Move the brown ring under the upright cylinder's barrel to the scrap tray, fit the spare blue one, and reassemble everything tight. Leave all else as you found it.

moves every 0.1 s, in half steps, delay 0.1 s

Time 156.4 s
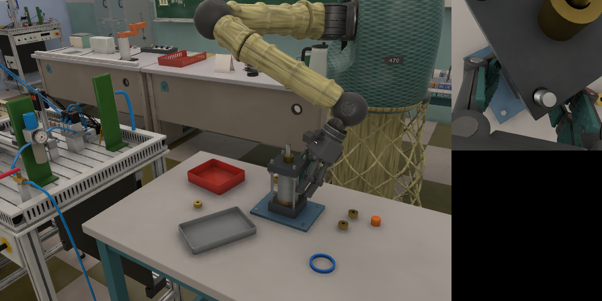C525 R542630471447584490481500598064e488531544

R500500500
hold
hold
hold
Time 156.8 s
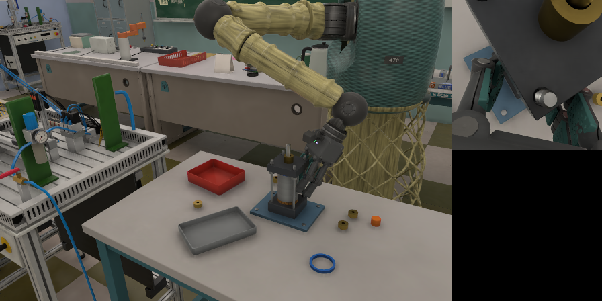C525 R542630471447584490481500598053e488531544

hold
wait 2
R502496501
R502492501500498500500
R502488501500494500500
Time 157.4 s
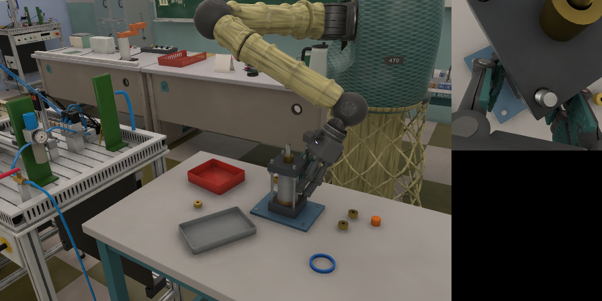C525 R542630471447584490481500598053e488531544

R502484501499492502500
R502482501499498502500
R503480499498506503500
R503480499499510504500
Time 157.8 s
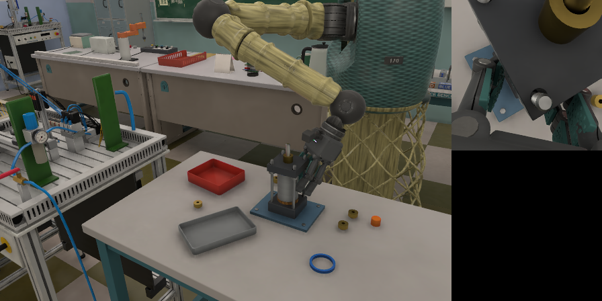C525 R541629471448585489478500598053e488530546

R503482502499510504500
R503486502499502504500
R502490501498496503500e498498503
R502492501499496502500e498502503
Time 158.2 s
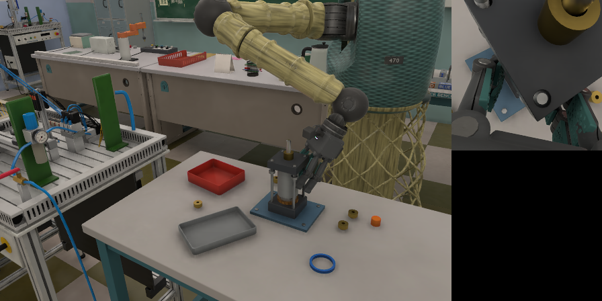C525 R541627471447584490482500598053e488529545

Re500502500
hold
hold
hold
hold
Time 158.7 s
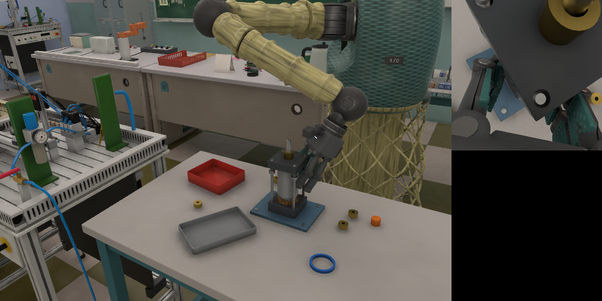C525 R542627471447584490481500598053e488529546

hold
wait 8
R502482501
R502470501
R504464501
